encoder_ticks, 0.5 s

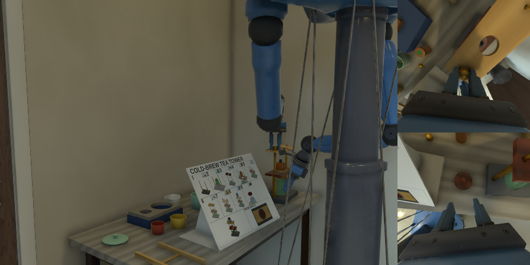R joints -36 -19 102 0 -57 160, 348 -21 115, 36 26 -89, 80 -58 16, 44. L joints -31 24 85 0 -109 -168, 503 -38 270, -1 0 -100, -32 -95 0, 25. Torso joints 838. Base. Camera -1050 735 531, 96 -24 -11, -25 -97 0
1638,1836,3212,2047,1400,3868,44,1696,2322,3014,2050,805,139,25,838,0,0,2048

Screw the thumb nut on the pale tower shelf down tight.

1638,1836,3211,2047,1400,3868,44,1697,2322,3015,2050,804,138,35,838,0,0,2048
